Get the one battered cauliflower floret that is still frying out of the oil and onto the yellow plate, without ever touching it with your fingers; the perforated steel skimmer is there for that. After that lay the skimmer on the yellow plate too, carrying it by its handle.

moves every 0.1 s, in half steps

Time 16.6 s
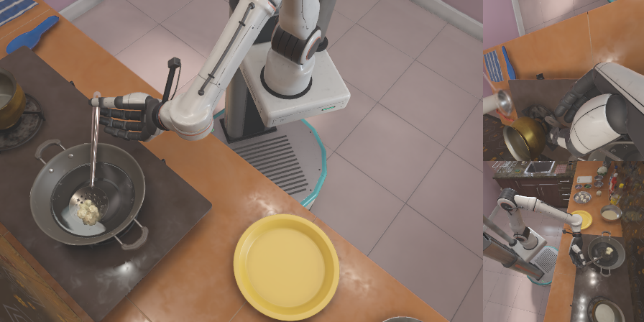C562 R427720400401508512513588546020t521546677i530587678m506587678r482588673l460591655e538639447

R500496500501502503500t500506500i500495500m500496500r500495500l500495500
R501494498503502503500
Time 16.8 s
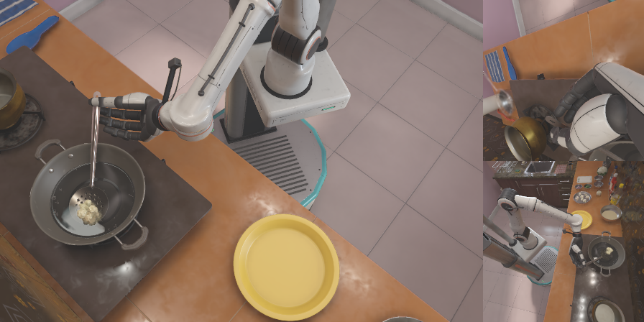C562 R427720400401507512512588546019t521547677i530587678m506587678r482587673l460590655e538639447

R499496497504502502500t500506500i500495500m500496500r501494500l501495500
R500498500504502502500t500505500i500495500m500496500r501494500l501495500
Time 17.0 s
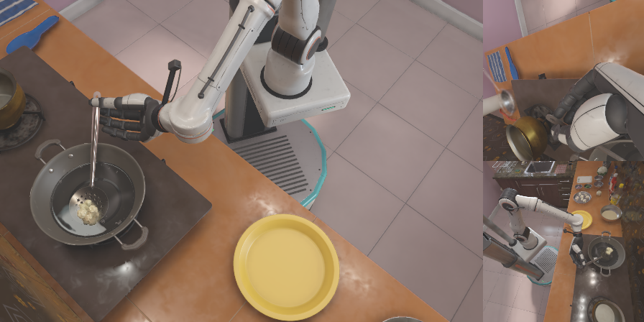C562 R426719399401506513512587548009t521552677i530582678m506583678r482582673l461585655e537639446

R500498500t500505500i500495500m500496500r500494500l500495500
Rt500505500i500494500m500496500r500494500l500495500
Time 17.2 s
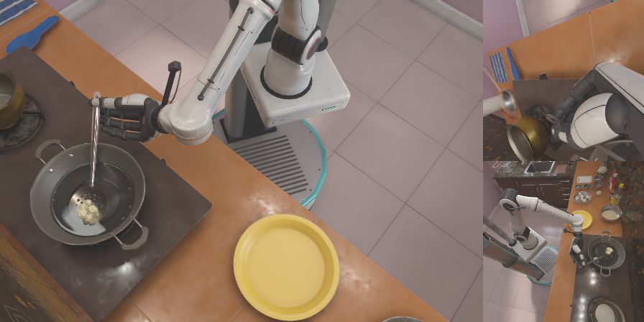C562 R426719399401506513512587548004t522555677i530579678m506580678r482578673l461582655e537639445

Rt500500499i500494500m500495500r500495500l500495500
Rm500496500l500496500
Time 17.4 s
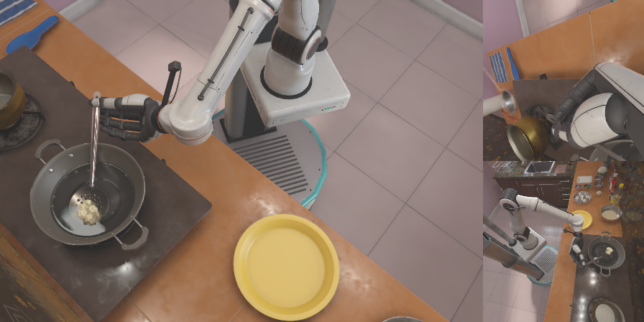C562 R426719399401506513512587548002t522554677i530576679m506577678r482575673l461579655e537639445

Ri500499499m500495500r500499499
Rt500508498i500496498m500500499r500499499l500496500
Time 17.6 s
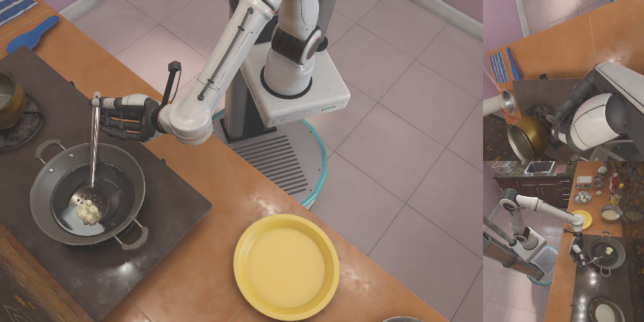C562 R426719399401506513512587548001t521553676i530575678m506575678r482575673l461577655e537639445

Rt501518495i499492497m500499498r500498499
Rt503527491i499487495m500496497
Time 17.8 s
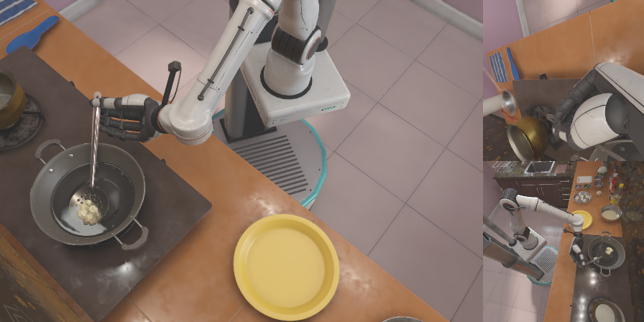C562 R426719399401506513512587548000t521556676i530576678m506576677r482575673l461574655e537639445

Rt503527490i498485494m500494497r501496498
Ri498484494r501495498
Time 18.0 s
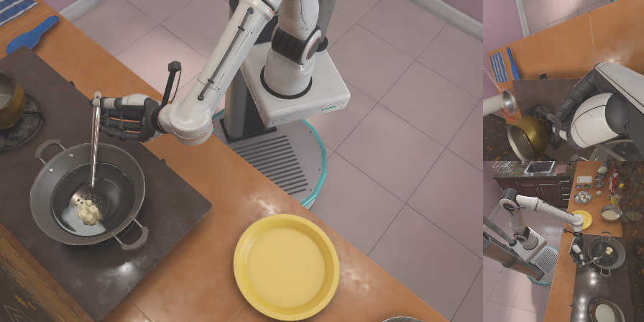C562 R426719399401506513512587548000t522557676i530576678m506576677r482575673l461574655e537639445

Rt503525490
R502500505498500499500
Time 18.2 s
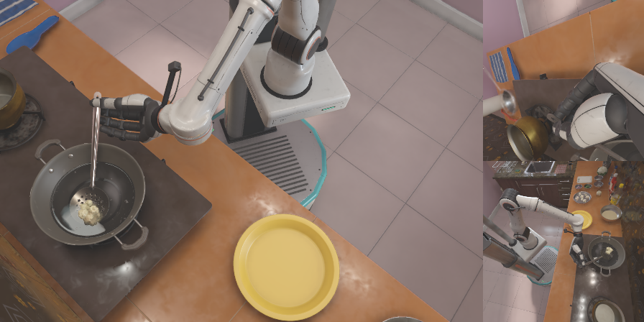C562 R426719399401506513512587549000t521557676i529576679m505576677r482575673l461574655e537639445

R501500507494500499500
R502500510489500500500
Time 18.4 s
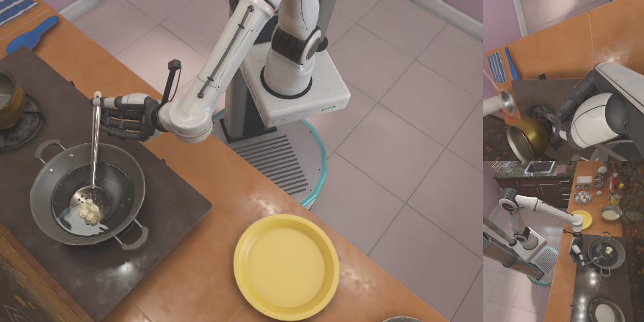C562 R426719400401506513512588546000t521557676i529575679m505576677r482575673l461574655e537639446

R502502512487500501500
R501502513485500500500
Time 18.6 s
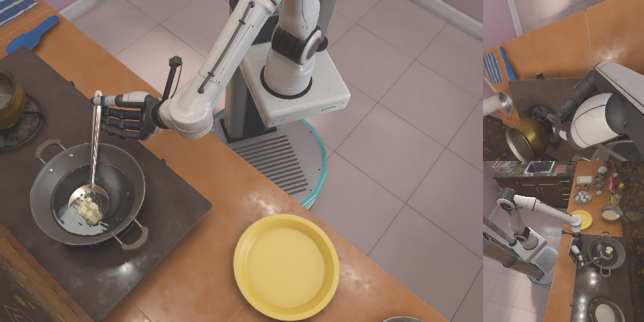C562 R426720401401507513512590542000t521557676i529575678m505576677r482575673l461574655e538639448

R501502513485500500500
R502502512485500500500
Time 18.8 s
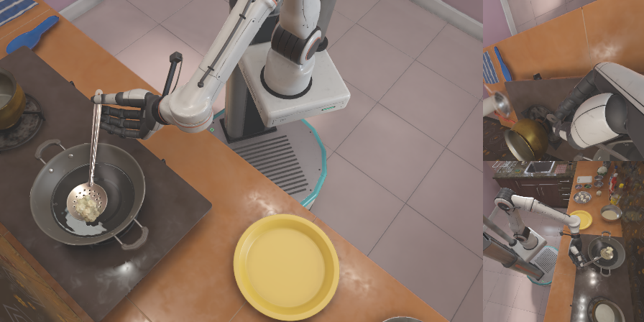C562 R426720402401507513512592538000t521557676i529575678m505576677r482576673l461574655e540638450

R502500510485500500500
R503494508487500499500
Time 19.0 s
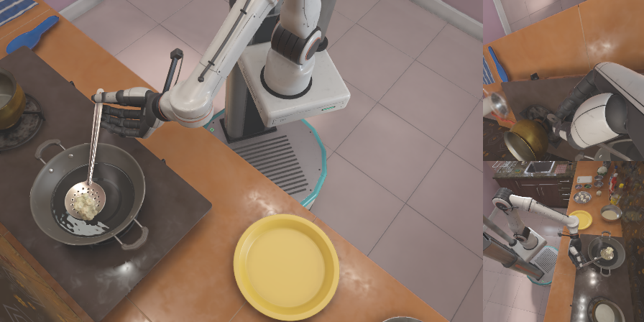C562 R426721403401508513512594532000t521557676i529575678m505576677r482577674l461574655e541637452

R501488507490498498500r501492496
R500484504492498499500
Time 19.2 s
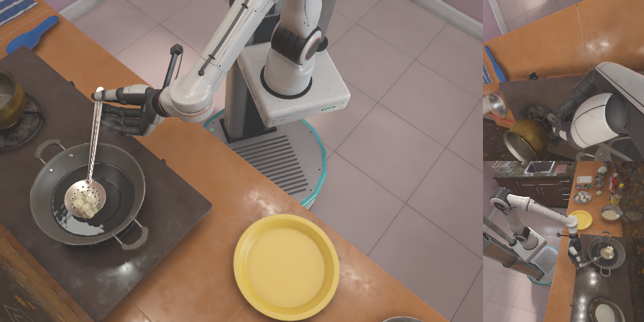C562 R426720404401509512512595530000t521557676i529575678m505576677r482577673l461574655e542637454

R500482504492500499500
R501482503491500501500
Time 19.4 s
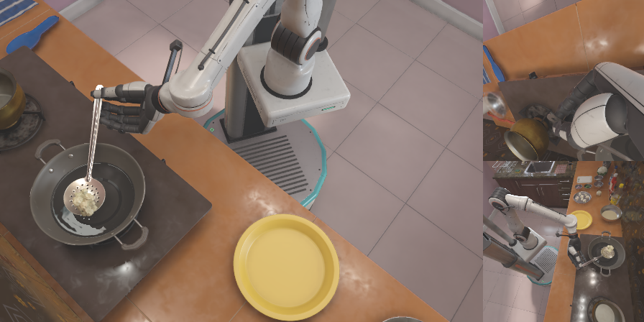C562 R426717404401510512512595527000t521557676i529575678m505576677r482576673l461574655e543636456

R501482503493500501500
R503486503494500499500
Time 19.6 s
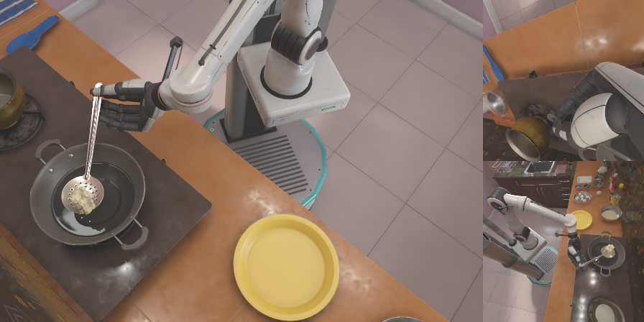C562 R426716404401509511512596526000t521557676i529575678m505576677r482576673l461574655e544636457

R501490503
hold
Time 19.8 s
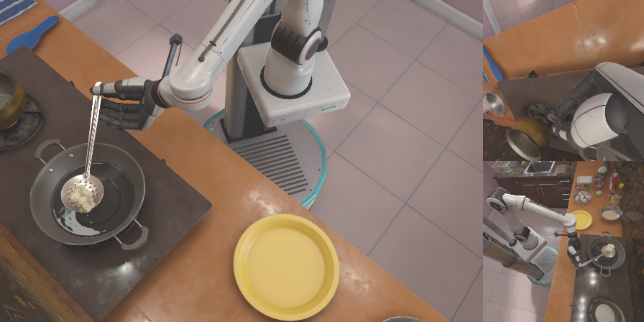C562 R426715405401510511513596525000t521557676i529575678m505576677r482576673l461574655e545636458

R500498500497500501500
hold
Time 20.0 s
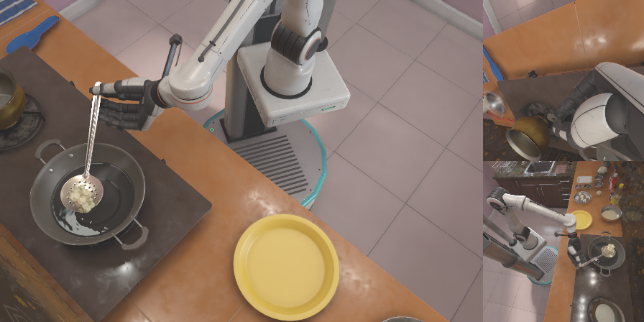C562 R426715404401510511512596524000t521557676i529575678m505576677r482576673l461574655e545636458

hold
hold
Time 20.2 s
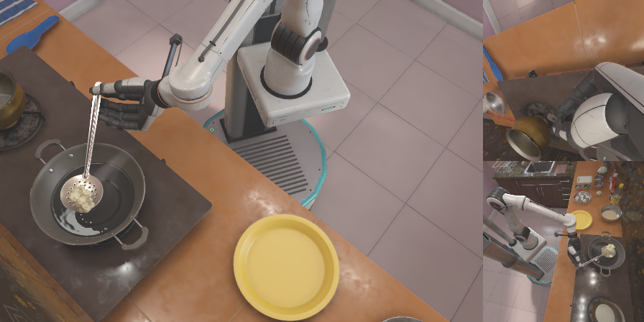C562 R426715404401510511512596524000t521557676i529575678m505576677r482576673l461574655e545636458

Rt503524490m501495498l499500500
hold
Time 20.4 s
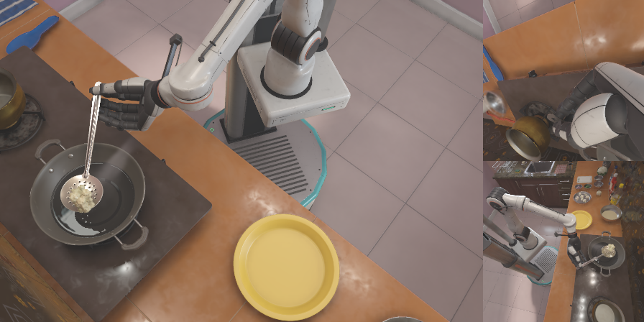C562 R426715404401510511512596524000t521557676i529575678m506576677r482576673l460574655e545636458

hold
hold
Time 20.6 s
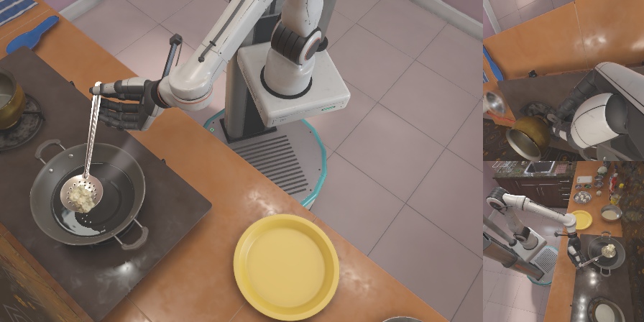C562 R426715404401510511512596524000t521557676i529574678m506576677r482576673l460574655e545636458

hold
hold
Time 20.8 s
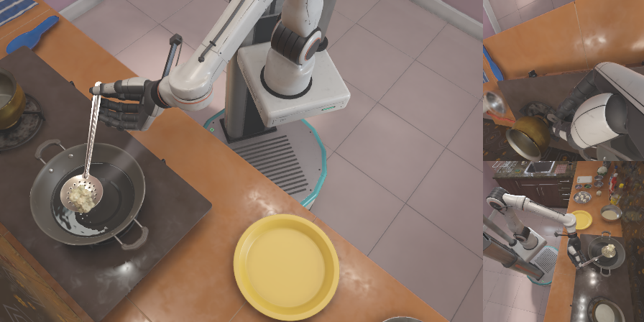C562 R426715404401510511512596524000t521557676i529574678m506576677r482576673l460574655e545636458

hold
hold
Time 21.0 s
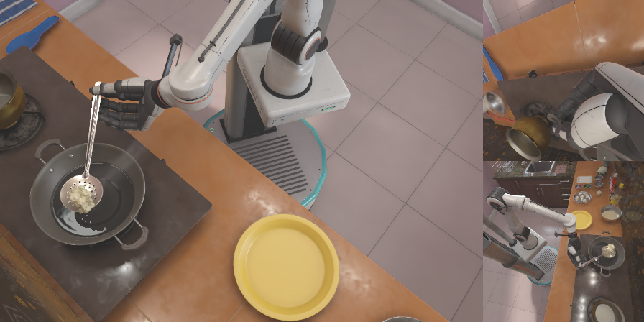C562 R426715404401510511512596524000t521557676i529574678m506576677r482576673l460574655e545636458

hold
R504496500
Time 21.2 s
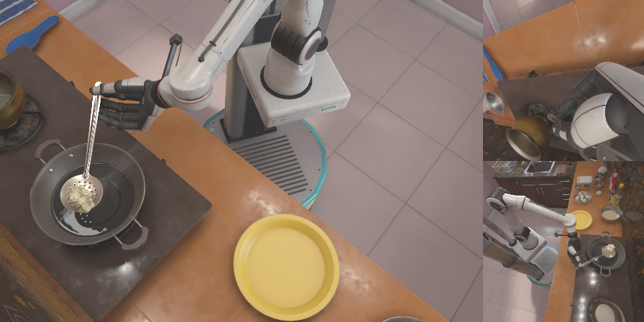C562 R426715404401510511512596524000t521557676i529574678m506576677r482576673l460574655e545636458

R506494501
R509488499496502500500
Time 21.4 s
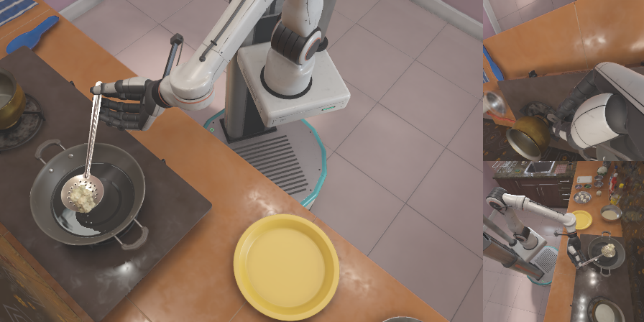C562 R427715404401510511512596524000t521557676i529574678m506576677r482576673l460574655e545636458

R513484499
R523480497496500500500
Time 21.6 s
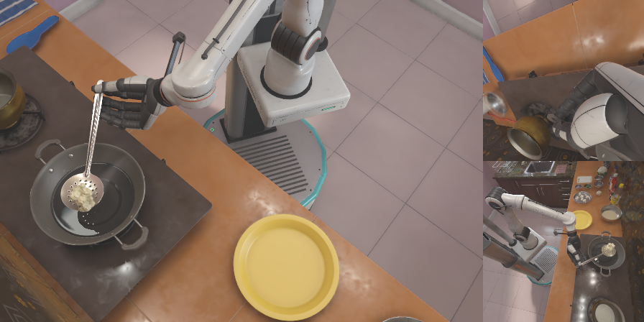C562 R428713404401510512512597523000t521557676i529574678m506576677r482576673l460574655e546636459

R534482497496500500500
R548482494494502499500
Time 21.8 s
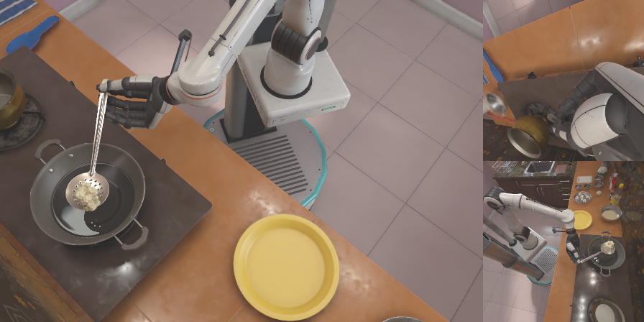C562 R432711404401510512512597522000t521557676i529574678m506576677r482576673l460574655e548635461

R560482491
R573484488496504498500
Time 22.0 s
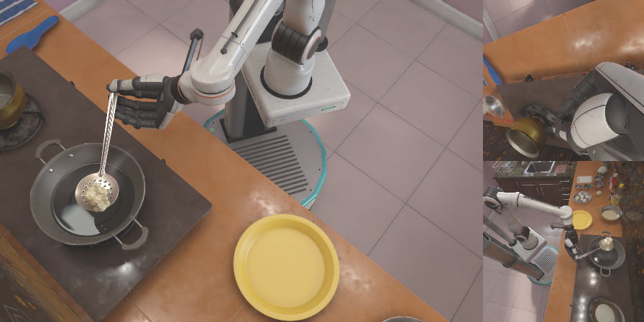C562 R438709403401510512513597521000t521557676i529574678m506576677r482576673l460574655e550635464

R582488485t503524491i500486494m500496498r502491496
R592494483497504501500
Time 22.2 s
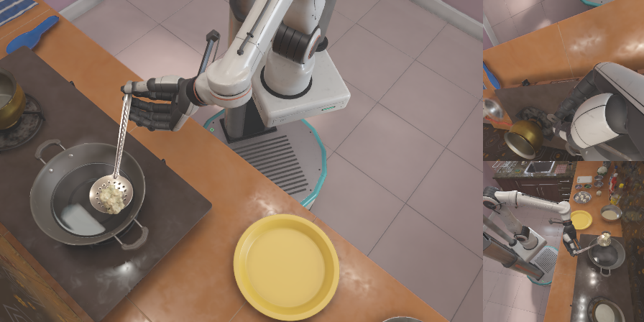C562 R449708401401511513514597520000t521557676i530574678m506576677r482576673l460574655e552635467

R599498481497504501500
R603500479497504501500
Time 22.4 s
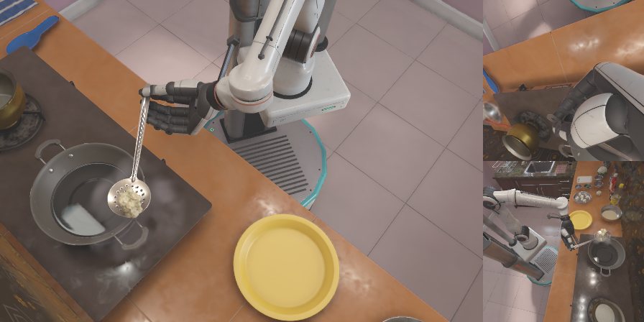C562 R457708399402511514513597520000t521557676i530574678m506576677r483577673l460574655e553635469

R603500479498504499500i499487495
R603500479498506499500
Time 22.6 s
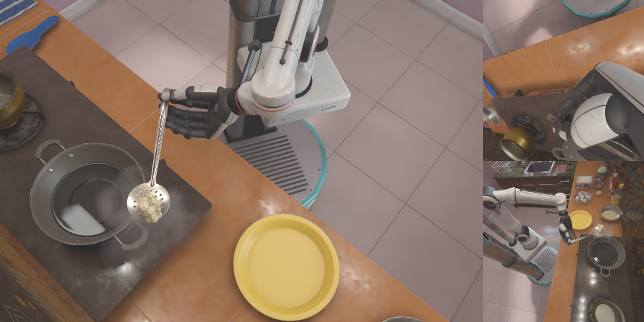C562 R472708396402511515514597520000t521557676i531574678m506576677r483577673l460574655e553635470

R602502480
R600508480499504502500
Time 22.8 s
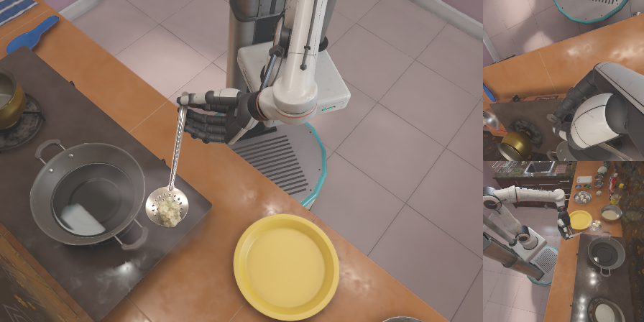C562 R480708395402511516514597519000t521557676i531574678m506576677r483577673l460574655e553635469

R597512481499504502500
R593520481498506499500r501491495l501499500
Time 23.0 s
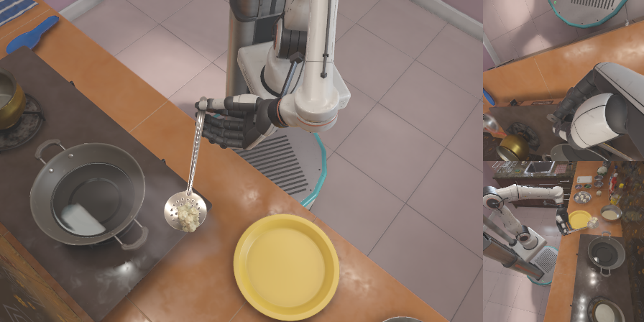C562 R494710392402510518514597520000t521557676i531574678m506576677r483577673l460574655e553635467

R588528481
R584536482498504499500
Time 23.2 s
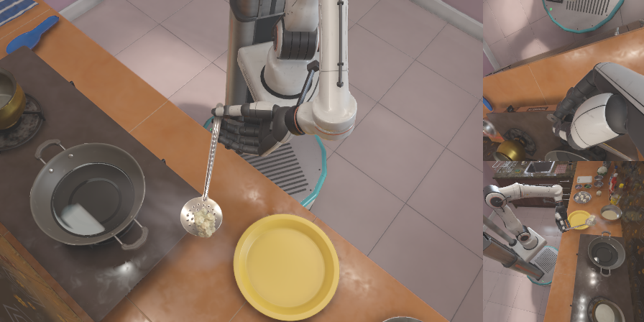C562 R503713390402511519514597519000t521557676i531574678m506576677r483576673l461573655e553635463

R581542483
R579548484498504499500
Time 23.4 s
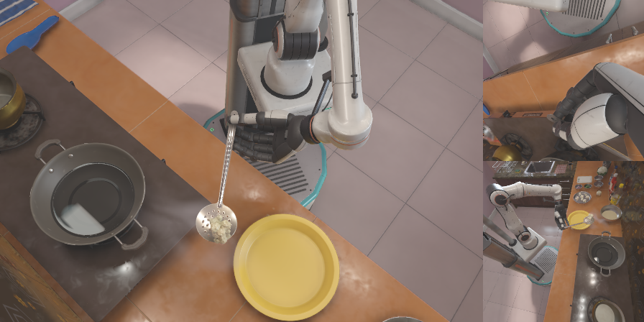C562 R512718388403511520514597519000t521557676i531574678m506576677r483576673l461573655e554635459

R578550485
R576552485498504499500
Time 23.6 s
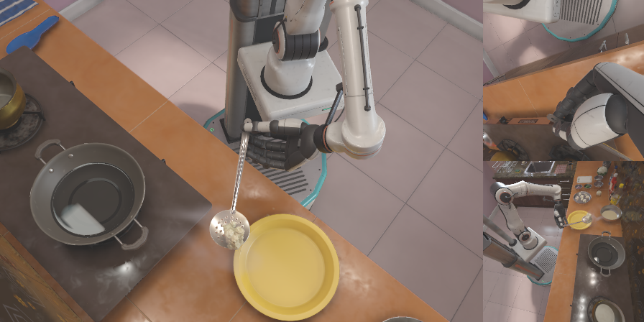C562 R521724387403510521514597519000t521557676i531574678m506576677r483576673l461573655e556636453

R576552485
R576554485498502499500
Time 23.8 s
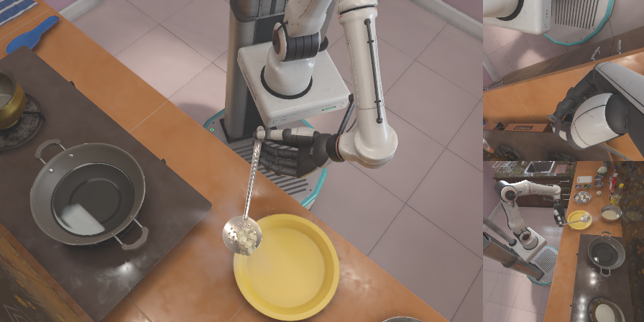C562 R529729385403510522514597519000t521557676i531574678m506576677r483576673l461573655e559638447

R576552485498502499500
R576552485
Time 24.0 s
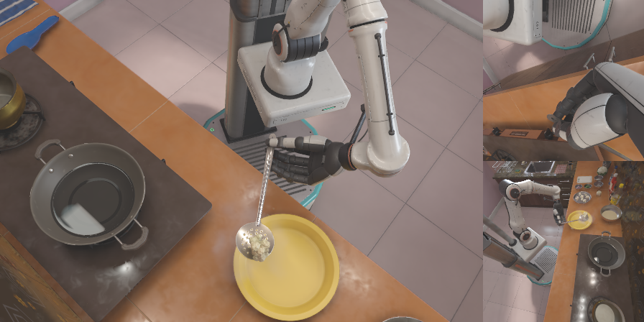C562 R538735384403510523514597519000t521557676i531574678m506576677r483576673l461573655e563640441

R576552485496502498500
R572550485498502499500
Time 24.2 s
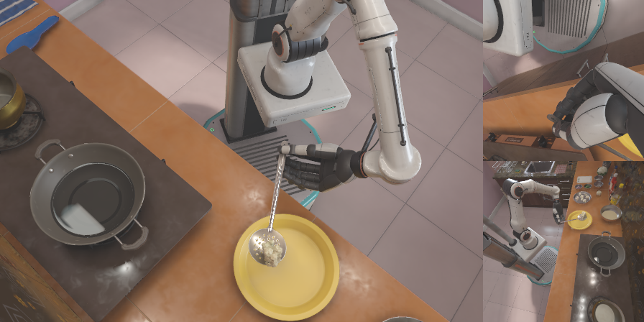C562 R546741382403510524514597519000t521557676i531574678m506576677r483576673l461573655e567643435

R565548484499504497500
R557544488
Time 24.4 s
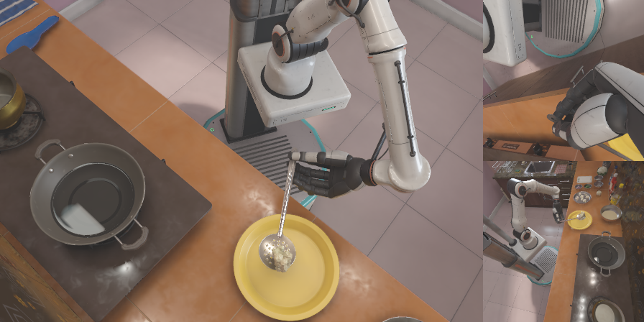C562 R551745381404510525515597519000t521557676i531574678m506576677r483576673l461573655e571646430

R550542489499502497500
R543538490500502496500
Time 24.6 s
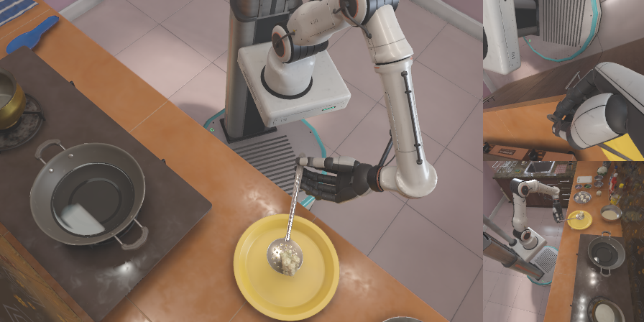C562 R559750379404510526516597520000t521557676i531574678m506576677r483576673l461573655e575649426

R537534490502500496500
R527528492502500496500
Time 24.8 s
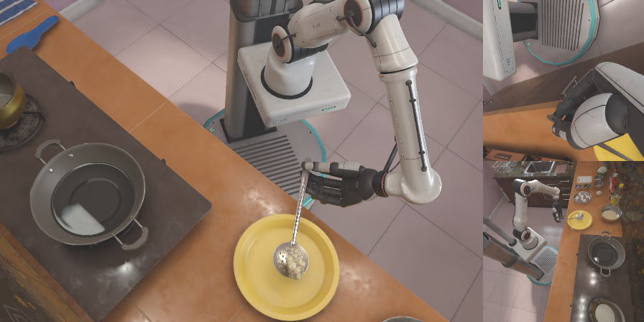C562 R562753378404511526517596521000t521557676i531574678m506576677r483576673l461573655e578652423

R520526493501500494500t503523492m500496499l501499499
R513520495501502492500
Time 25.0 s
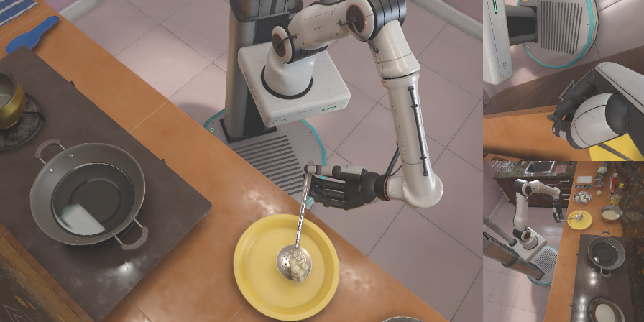C562 R564756378404512527518596522000t521557676i531574678m506576677r483576672l461573655e579653421

R509514495500502489500
R504506495500500485500
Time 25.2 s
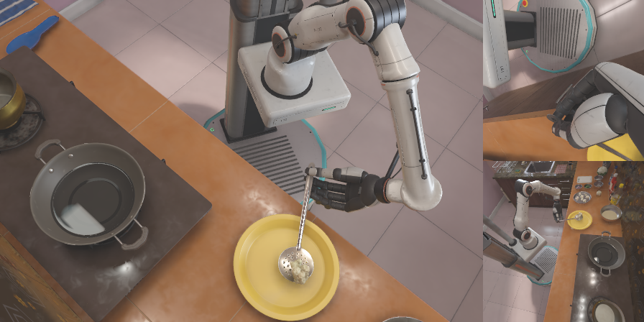C562 R566758377405515528522595523000t522557676i531574678m506576678r483576672l461573655e579654420

R499500497499500482500
R494494499500502480500
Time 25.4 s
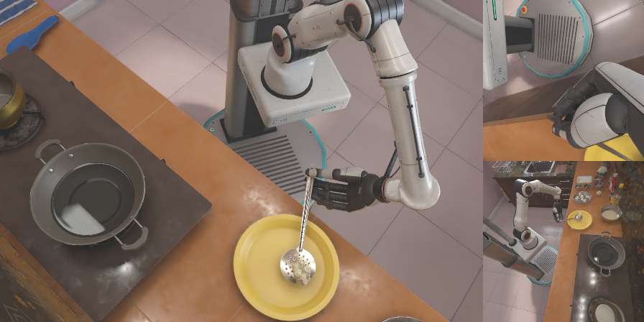C562 R566759377407523528530592524000t522557676i531575678m506576678r483576672l461573654e578653421

R489490500500502478500
R487486499499502476500
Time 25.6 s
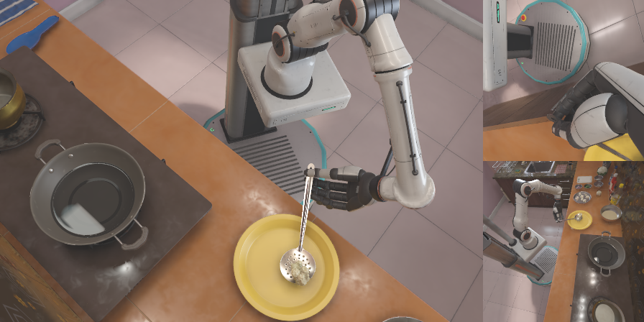C562 R565758376408529528536590524000t522557676i531574678m506576678r483576672l461573654e575651422

R486484498498502473500
R486482498498504475500
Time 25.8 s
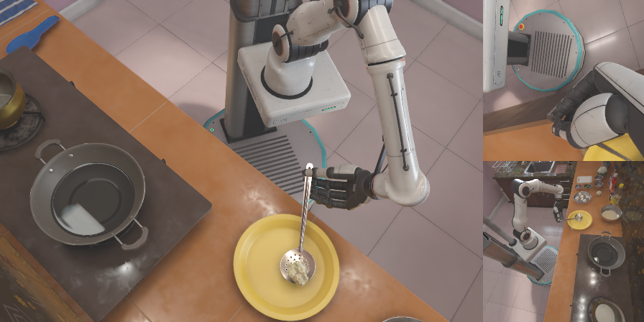C562 R564757376413540529547585524000t522557676i531574678m506576678r483576672l461573654e571649425

R485482500498504475500
R487482501498502475500
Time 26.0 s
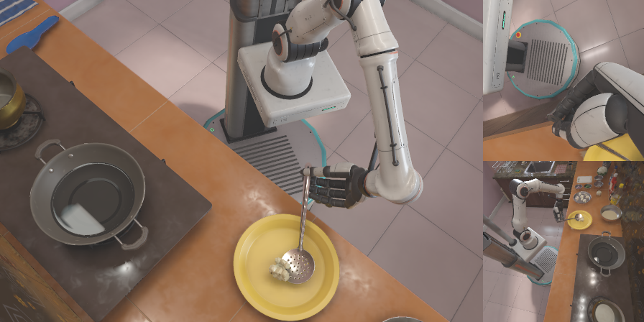C562 R563756376416546530553581524000t522557676i531574678m506576678r483576672l462573654e568646427

R488482502498502475500
R491484501499504478500
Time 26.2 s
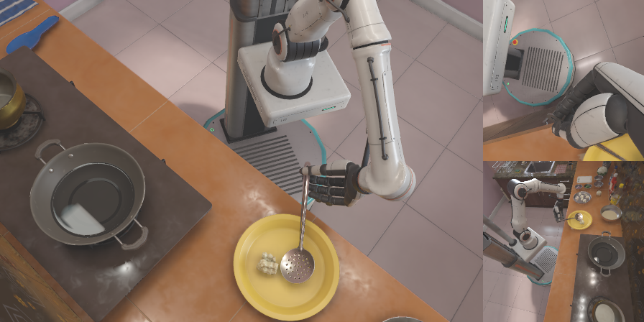C562 R562755376423556531563575523000t522557676i531575678m506576678r483575672l462572654e565644430

R492486499498504480500
R494488498500502480500
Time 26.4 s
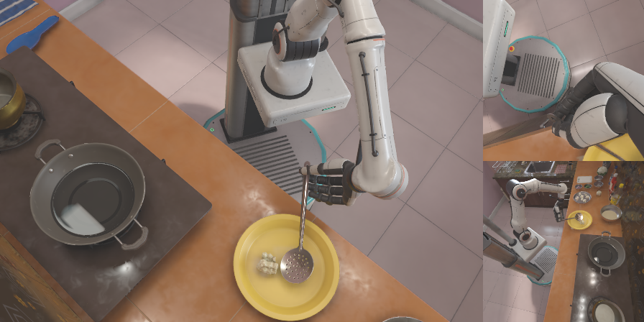C562 R562754376428562531569570521000t522557676i531575678m506576678r483575672l462572654e563643432

R496490500499502482500
R499492502498502488500t503523491i497486494r501494497l500501500
